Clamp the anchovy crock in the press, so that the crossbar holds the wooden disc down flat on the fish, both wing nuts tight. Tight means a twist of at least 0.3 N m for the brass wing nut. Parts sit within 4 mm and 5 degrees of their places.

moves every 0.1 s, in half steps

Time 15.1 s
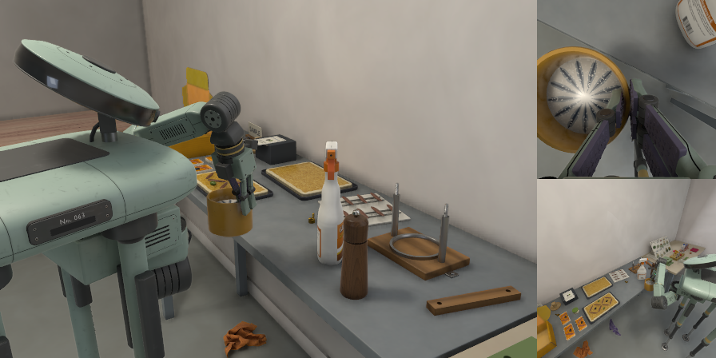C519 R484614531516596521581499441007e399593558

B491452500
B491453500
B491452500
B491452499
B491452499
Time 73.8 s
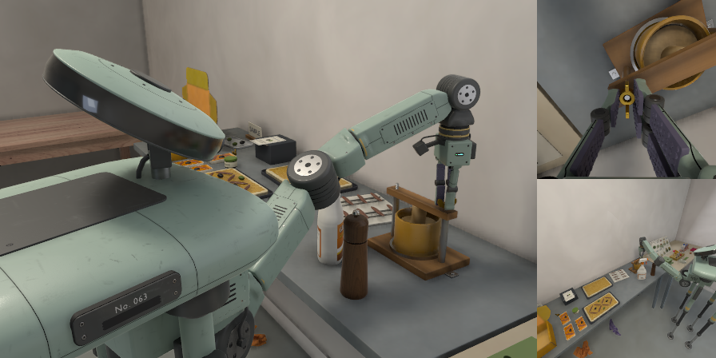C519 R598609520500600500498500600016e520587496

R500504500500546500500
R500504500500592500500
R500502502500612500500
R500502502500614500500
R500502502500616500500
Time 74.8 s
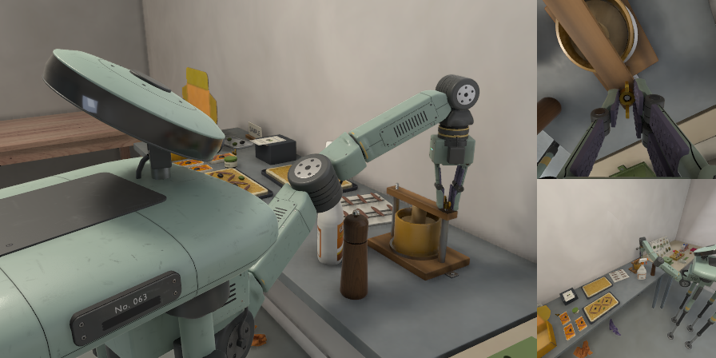C519 R598610520500600500598500482016e521589497

R502500502500582500500
R502500502500554500500
R502500502500542498500
R504500503500540498500e498494498
R504500503500538500500
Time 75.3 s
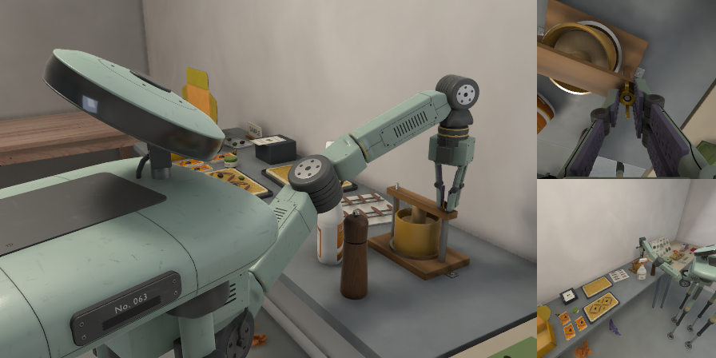C519 R598610520500600499574500433016e521589496

R504500501502542500500
R504500501500568498500
R504500503500596498500
R504500501500610498500
R504500501500612498500e498496500
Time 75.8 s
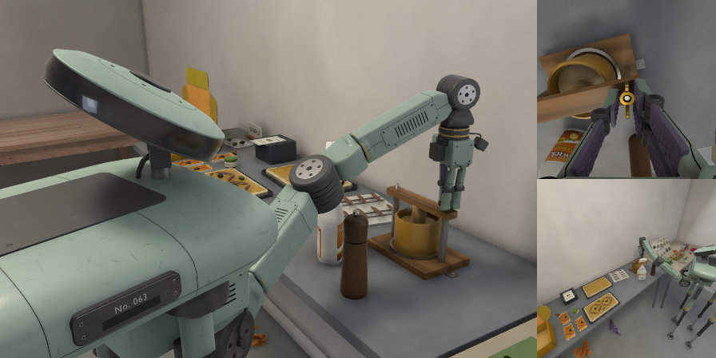C519 R598610521500600500515500401016e522590496

R504500501500614498500
R504500501500616498500
R504500501500614498500
R502500500500616500500e500498498
R502500498500616500500
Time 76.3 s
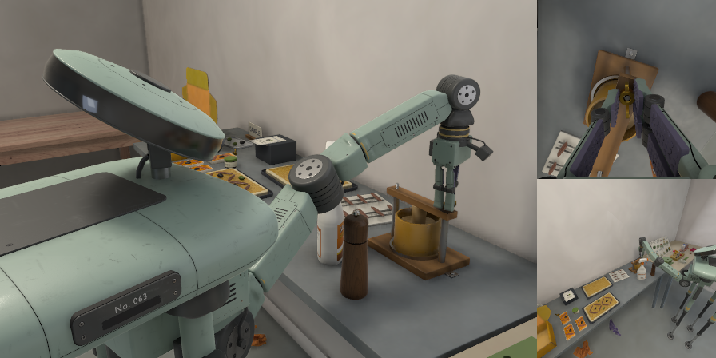C519 R598610521500600500423500437016e522589496

R502500498498614500500
R502500498498614500500
R502500498500616500500e498498498
R502500500500614500500
R502500500500608500500
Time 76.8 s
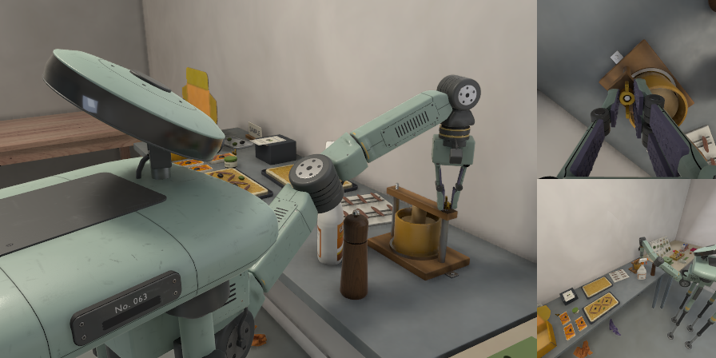C519 R598610520500600500406500534016e522589496

R500500500500584498500
R500500500500558498500
R500500500500542500500
R502500500500538500500e501494496
R502500500500538500500
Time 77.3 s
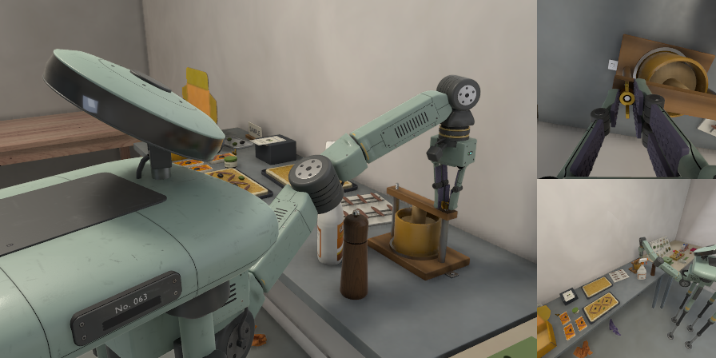C519 R598610520500600500438500579016e521589496

R500500500500538500500
R500500500500538500500
R500500500500538500537
R500502498500530500500
R498502498500516500500
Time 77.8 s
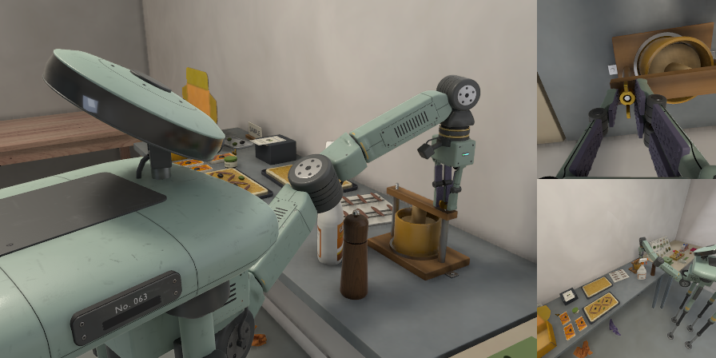C519 R598610520500600500467500594023e521589497

hold
hold
hold
hold
R502500500500454500500
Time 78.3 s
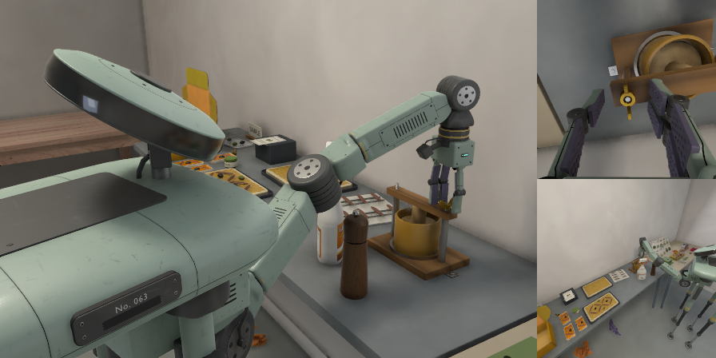C519 R598610520500600500469500595054e521589497

R502500500500408500500
R500498500500388500500
R500498500500388500500
R500500502500386498500
R500500500500384498500
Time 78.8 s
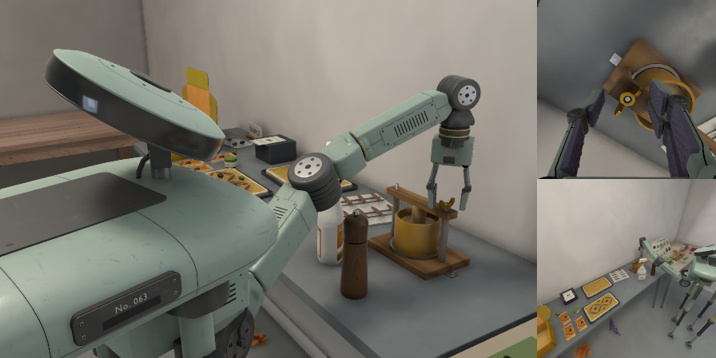C519 R598610520500600500405500531054e520588496

R500500502498388500500
R500500500498386500500
R500500500500384500500
R500500500500386500500
R500500502500384500500
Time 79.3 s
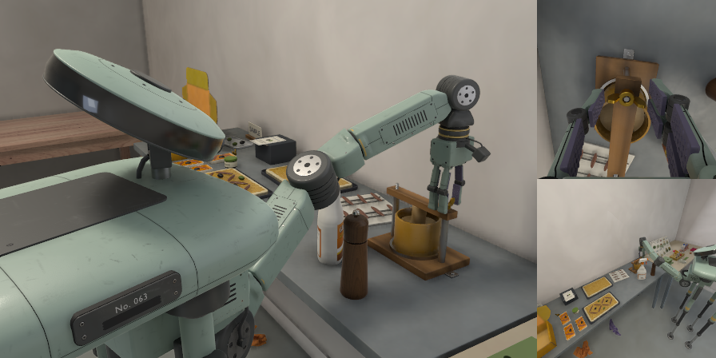C519 R598610520500600500425500434054e520587496

R500500502500386500500
R500500500500386500500
R500500500500386500500
R500500500500386500500
R498500500500386498500
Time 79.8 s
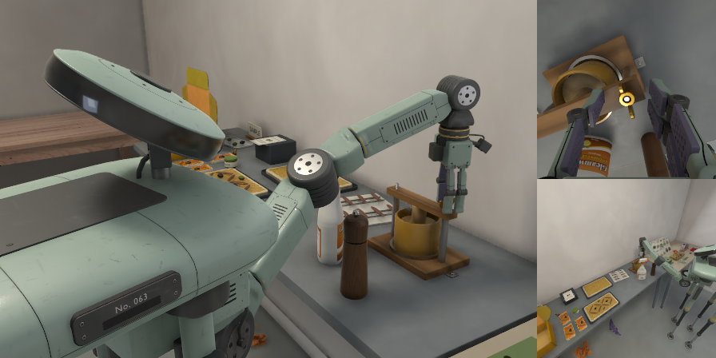C519 R598610520500600500519500402054e520586495

R498500500500386498500
R498500500498384500500
R500500500498386500500
R500500498500386500500
R500498500500386500500
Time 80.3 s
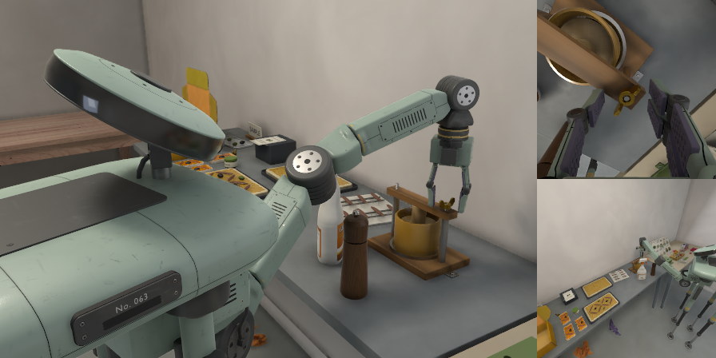C519 R598610520500600500594500466054e518584494

R500498500500386500500
R500500500498386500500e500502500
R500502498500384500500
R500502500500386500500
R500500498500386500500e500502502
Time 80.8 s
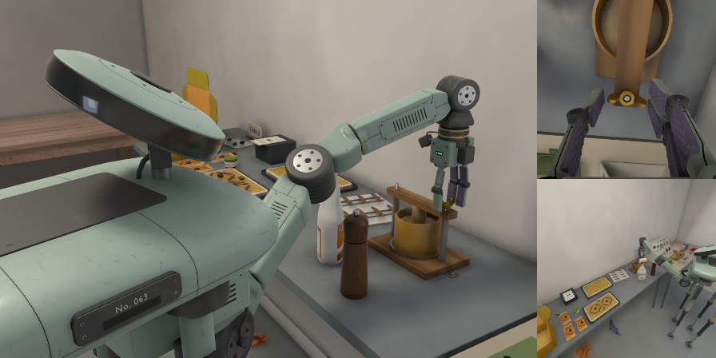C519 R598610520500600501577499564054e518583494

R500500498498388500500
R500500500498390500500
R500498500500414500500e500500500
R500500500500444500460
R500502500500462500460
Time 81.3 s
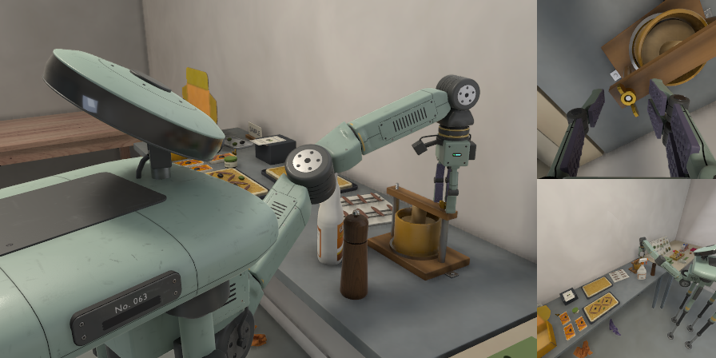C519 R598610520500600500505500600054e518583494

R500500500500472500460
R500498500500484500460
R500500500500494500464
hold
hold
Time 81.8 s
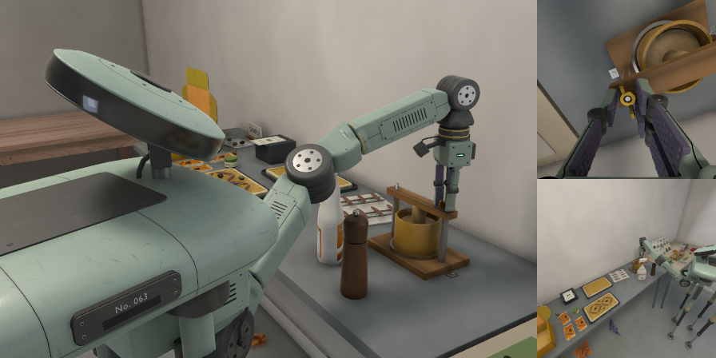C519 R598610520500600500491500600018e518583494

hold
hold
R500500498500546500500
R500500498500594500500
R500500498500614500500
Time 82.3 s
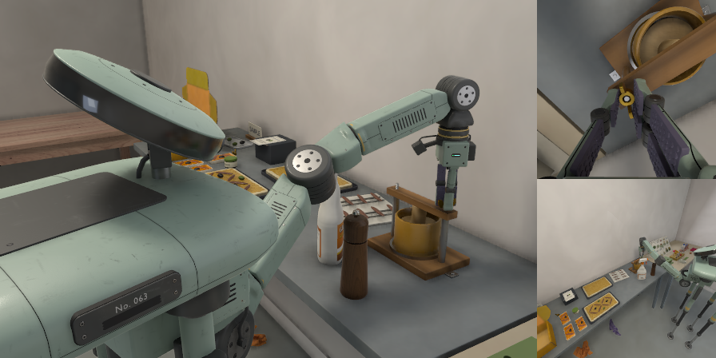C519 R598610520501600500522500598017e518584494

R500500498500618500500
R500500498500618500500
R500500498500618500500
R500500500500618500500
R500500500500616500500
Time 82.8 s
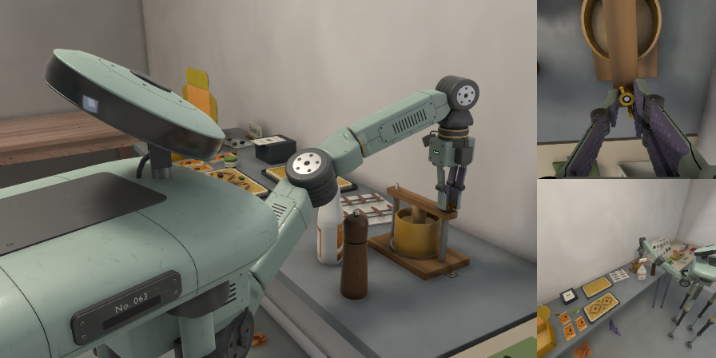C519 R598610520500600500595500531016e519586496

R500500500502618500500
R500500498502616500500
R500500500500616500500
R500500500500614500500
R500500500500616500500
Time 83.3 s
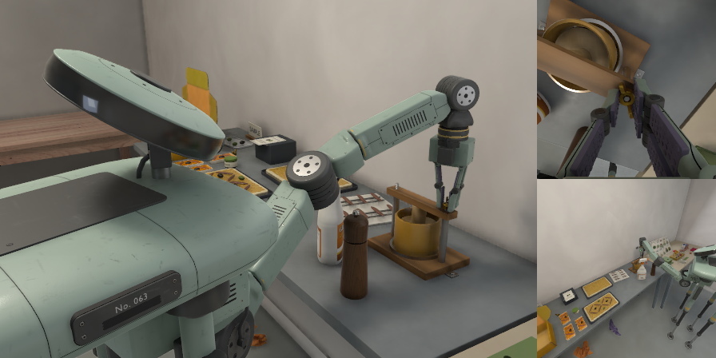C519 R598610520500600500574500433016e520587496

R500500500500616500500
R500500500500614500500
R502500500500614500500
R502500498500614500500
R502500498500614500500
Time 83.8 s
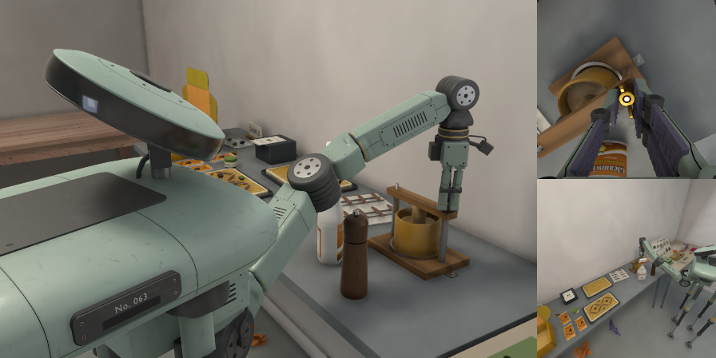C519 R598610520500600500479500402016e521589497

R500500498500616500500
R500500498502614500500
R500500498502616500500
R500500498500614500500
R500500498500616500500e498496498
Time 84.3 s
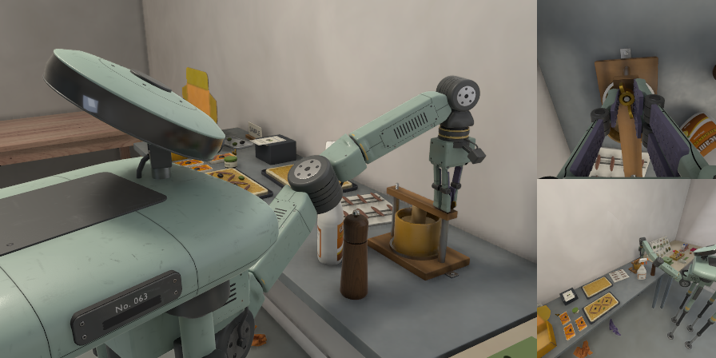C519 R598610520500600500405500469016e521590497

R500500498500614500500
R500500498500614500500
R500500498500616500500
R500500498500616500500
R500500498500610500500e496496499
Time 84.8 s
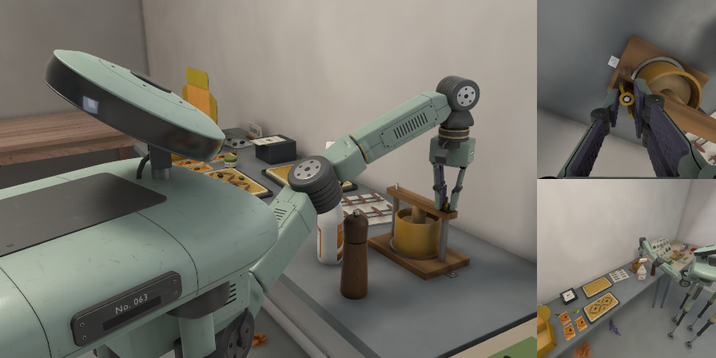C519 R598610520500600500425500566016e521590497

R500500498500584500500
R500500498500558500536
R500500498500538500500
R500500498500526500500
hold
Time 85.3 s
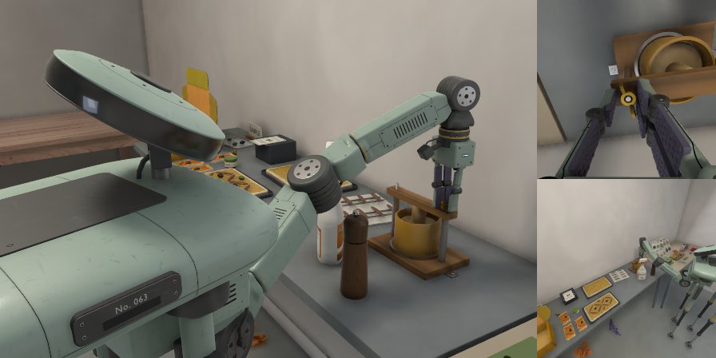C519 R598610520500600500468500595029e521590497

R500500500500504500500
hold
hold
hold
hold
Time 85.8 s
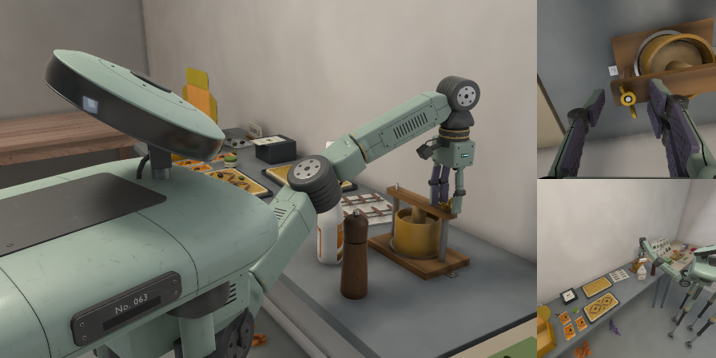C519 R598610520500600500470500595053e521590497

R500500502500454500500
R500500502500408500500
R500498500500386500500
R500498500500388500500
R500500500500384500500
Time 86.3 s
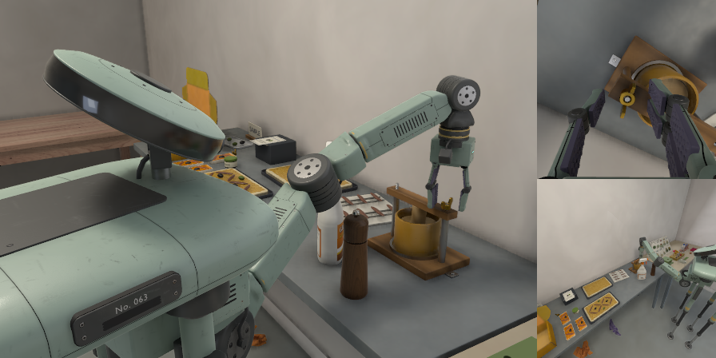C519 R598610520500600500409500542053e521589497

R500502500500386500500
R500500500500384500500
R500500502500384498500
R502500502500386498500
R500500502498386500500
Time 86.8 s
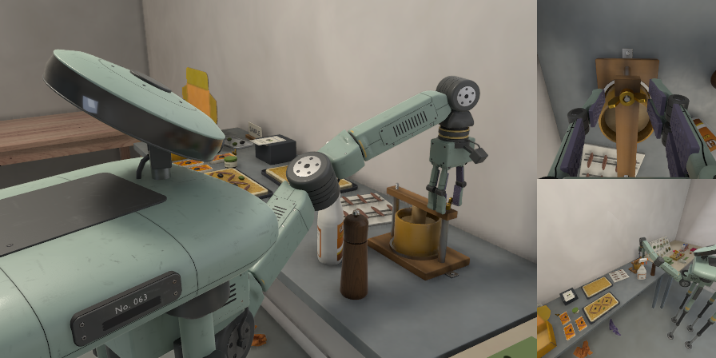C519 R598610520500600501418501443053e520588496

R500498500498386500500
R500500500500386500500
R500500500500384500500
R498500500500386500500e492488497
R498500500500388500500
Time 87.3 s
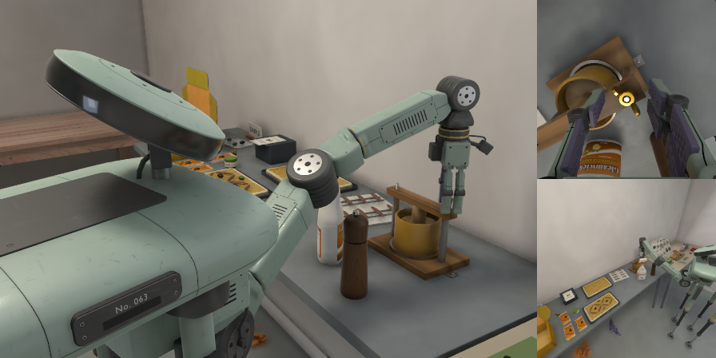C519 R598610520500600500507500400053e519586495

R500500500500384500500
R500500500500386500500
R500500500500388500500
R498500500500388500500
R500500498500386498500
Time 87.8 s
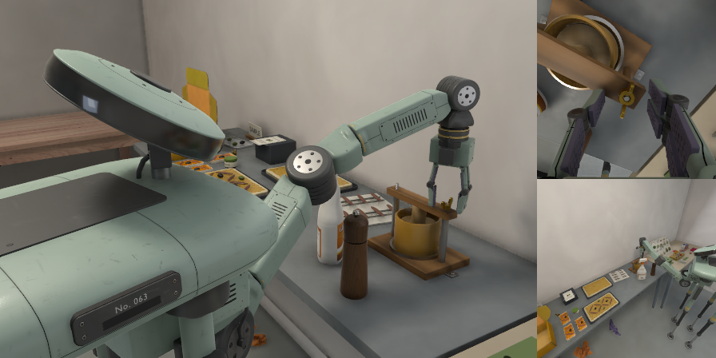C519 R598610520500600500589500455053e519584494

R500500500500386498500
R500500500498386500500e500500500
R500500500498386500500
R500502498500386500500e502504502
R498500498500386500500
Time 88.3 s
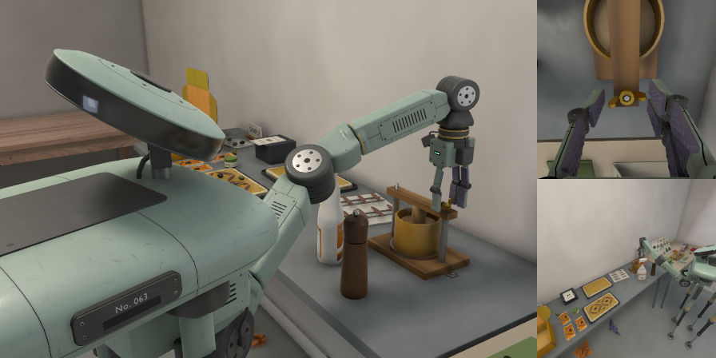C519 R598610520500600500585499553053e518583494

R500500500498386500500
R500498500500384500500e502500498
R500500500500390500500
R500502500500414500500
R500500500500444500460
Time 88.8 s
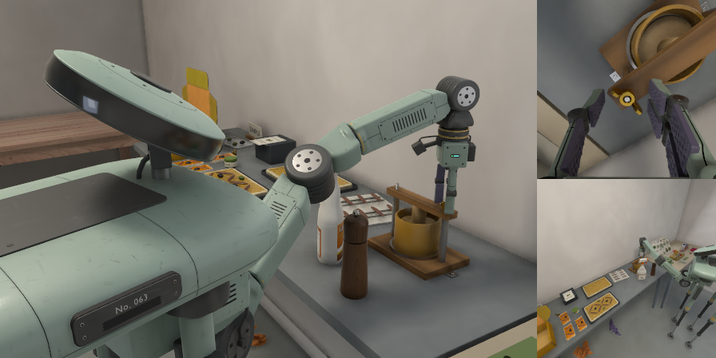C519 R598610520500600501511499599053e518583494

R500500498498462500460
R502500500498472500460
R500500500500484500460e501506504
R500500500500494500466
hold
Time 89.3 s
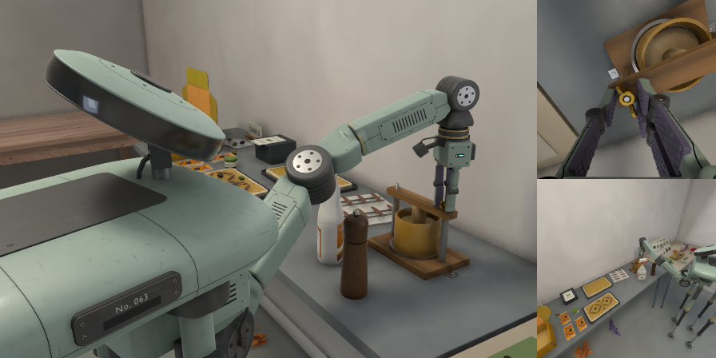C519 R598610520501600500493500600021e518584494

hold
hold
hold
R500498498500546500500
R498498498502592500500
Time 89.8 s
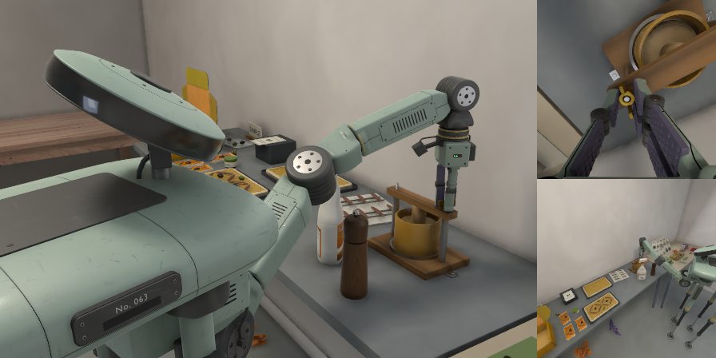C519 R598610520500600500514500599017e519584494

R498498498502614500500
R498498498500616500500
R498498498500616500500
R500498500500616500500
R500498500500616500500
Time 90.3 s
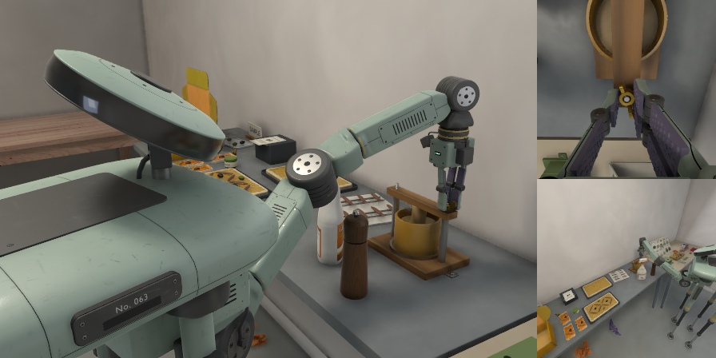C519 R598610520500600500592500538016e519586496

R500498500500616500500
R500498500500614500500
R500498500500612498500
R500498500500614498500
R500498500502612500500
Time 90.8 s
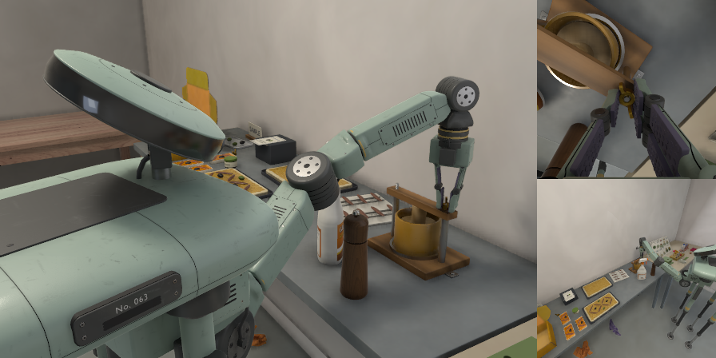C519 R598610520500600500580500440016e520588496

R500498500500616500500
R502498500500614500500
R502498500500614498500
R502498500500616498500
R502498498500614500500
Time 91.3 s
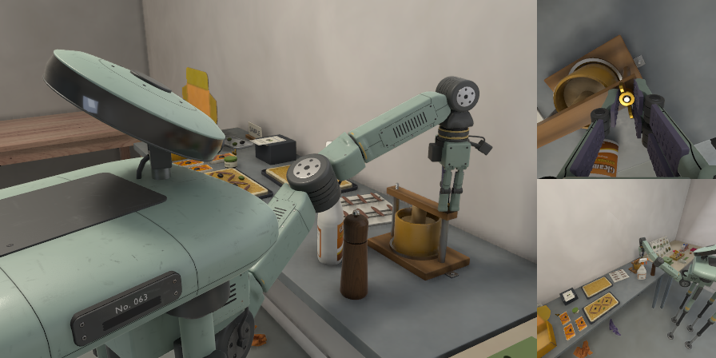C519 R598611520500600500490500401016e520589497

R502498498500614500500
R502498498500614500500
R502498498500614500500
R502498498500616500500
R502498498500614500500
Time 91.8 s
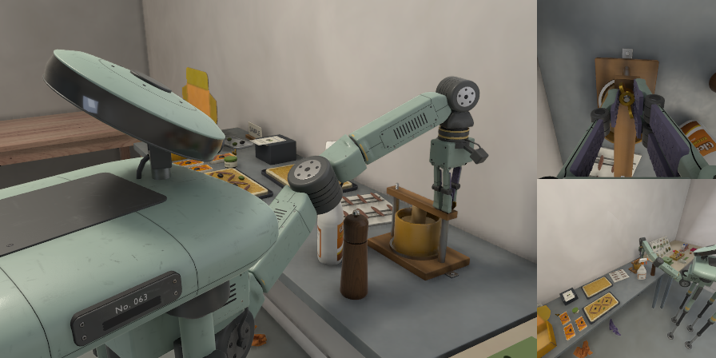C519 R598611520500600500409500458016e521590497

R500498498500614500500e498494498
R500498498500614500500
R500498498500616500500
R501498496500616500500
R501498496500612500500
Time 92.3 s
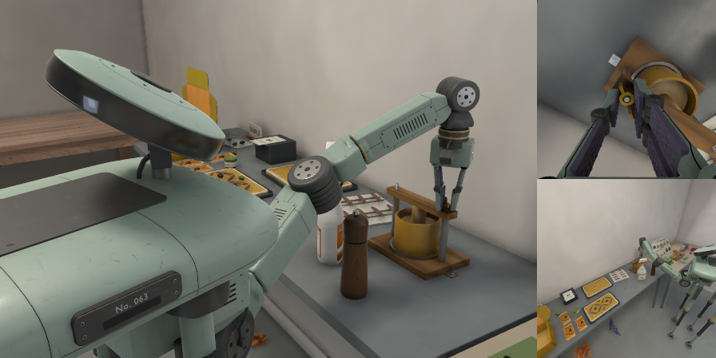C519 R598611520500600500417500556016e521590497

R500498498500608500500e496496497
R500498498500586500500
R500498498500560500537
R500498498500538500500
R500498498500524500500
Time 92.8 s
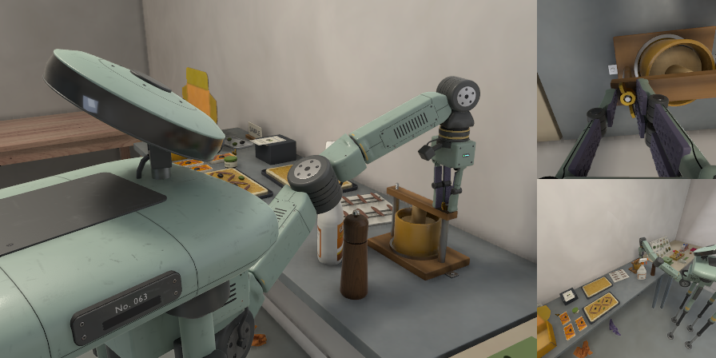C519 R598610520500600500463500593026e521590497

R500500500500512500500
hold
hold
hold
hold
hold
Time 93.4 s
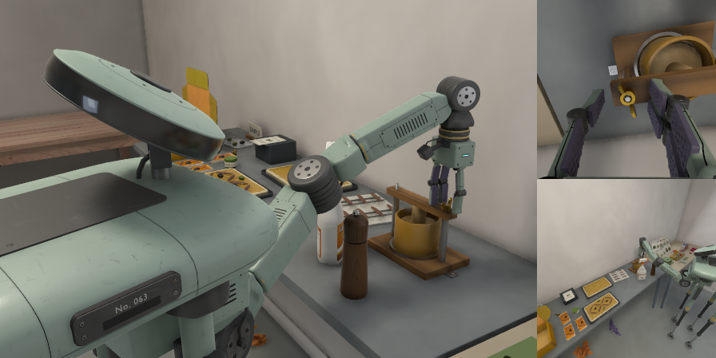C519 R598610520500600500467500594054e521590497

R500500500500456500500
R500500500500410500500
R500500500500386500500
R500500500500388500500
R500500500500386500500
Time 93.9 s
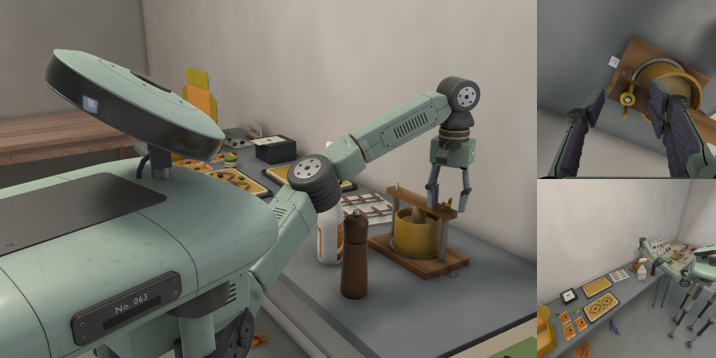C519 R598611520500600500412500548054e521589497

R500500500500388500500
R500500502500388500500
R500500502500386498500
R500500500500386498500
R500500500500386500500
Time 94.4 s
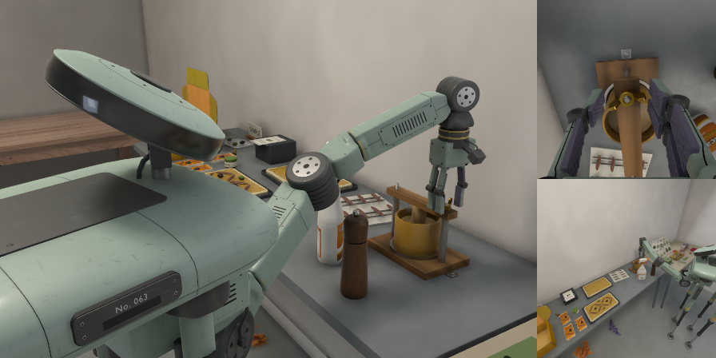C519 R598611520501600501413501450054e520588497

R500500500498386500500
R500498500498386500500
R498498502500388500500
R500500500500386500500
R500502500500386500500e495488495
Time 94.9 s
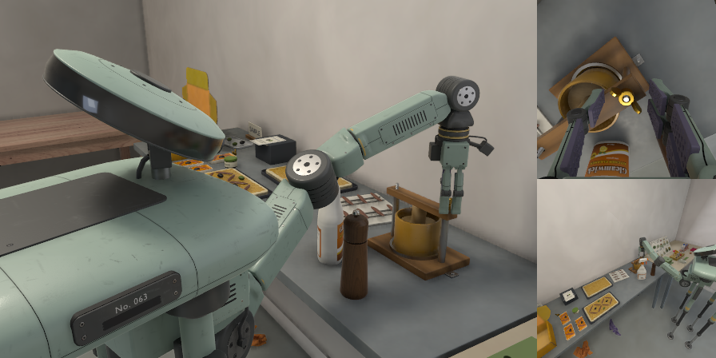C519 R598610520500600500497500400054e519586496

R500500500500386500500
R498498500500386500500
R498500500500388500500
R500502500500386500500
R500500500500386498500
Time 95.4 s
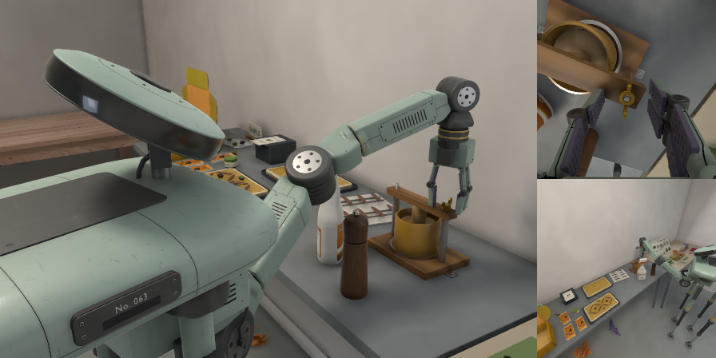C519 R598611520500600500584500446054e518584495

R500498500500386498500
R498498500498388500500
R500500498498388500500e502504500
R500502498500388500500
R500502500500386500500
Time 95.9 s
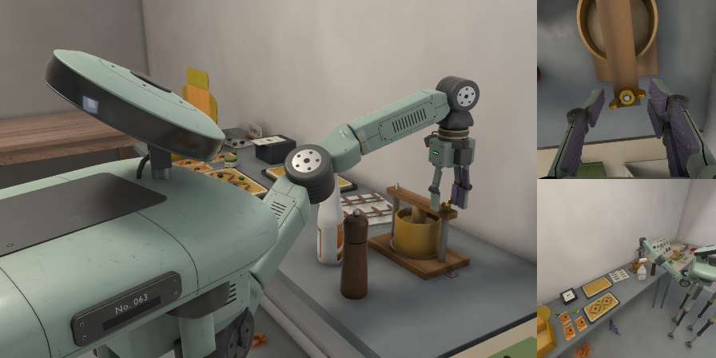C519 R598611520500600500590499544054e518583494

R500500500500386500500e502502500
R500500500498386500500
R502500500498392500500
R500498500500414500500e502502500
R500500498500442500460
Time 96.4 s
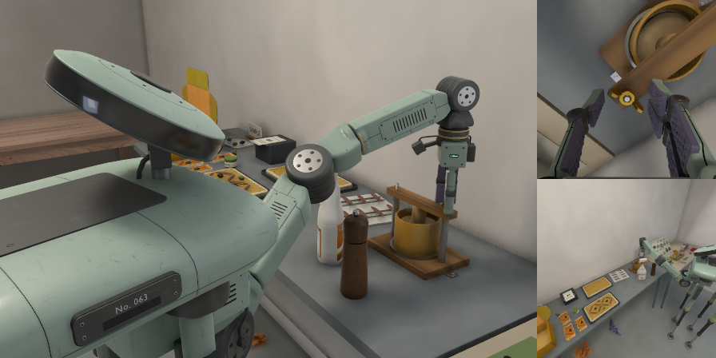C519 R598610520500600500516500599054e518583494

R500502500500462500460
R500500500500470500460
R500498500500484500460
R500500500
hold
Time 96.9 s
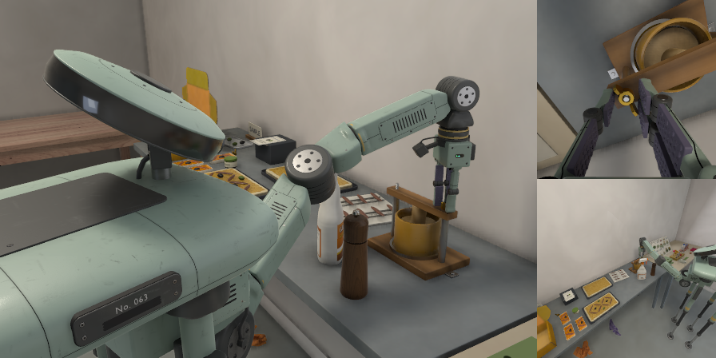C519 R598610520501600500494500600025e518583494

hold
R498500498500500500500
hold
hold
R500500498500548500500
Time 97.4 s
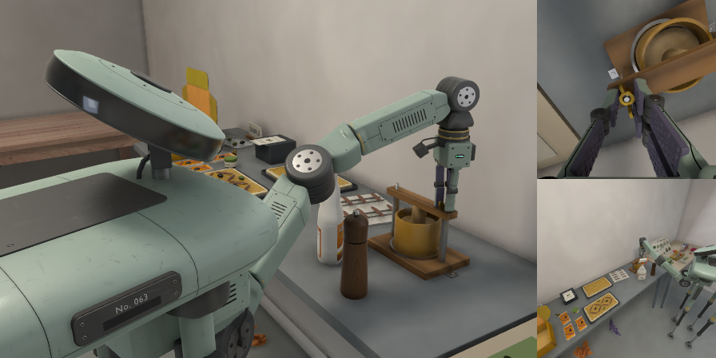C519 R598611520501600500493500600017e518583494

R498500498500594500500
R498500498500614500500
R498500498500616500500
R498500498500616500500
R500500500502616500500
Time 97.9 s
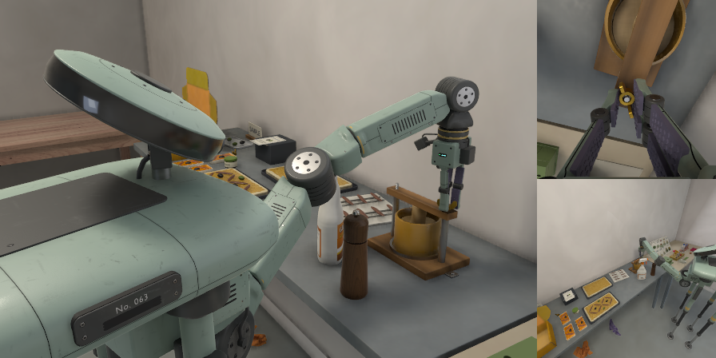C519 R598611520501600500576500565016e518585496

R500500500502616500500
R500500500500614500500
R500500500500614500500
R500500500502612500500
R500500500502616500500
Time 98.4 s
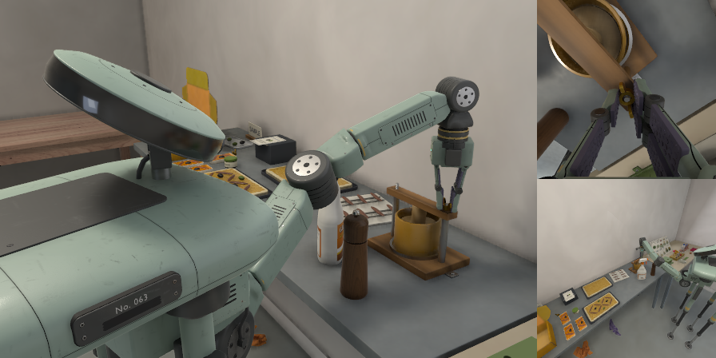C519 R598611520500600500595500468016e519587496

R500500500500616500500
R500500500500614500500
R502500500500612500500
R502500500500614500500
R502500500500614500500
